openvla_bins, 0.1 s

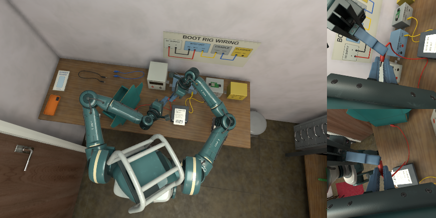R 47 -61 1098, -47 55 68, 17 -71 69, 10. L 14 -55 1099, 50 -61 62, -9 68 73, 10. Base. Camera 1322, 0 -32 -95

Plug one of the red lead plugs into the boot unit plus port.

128 128 128 128 128 128 1 128 128 128 128 128 128 56 128 128 128
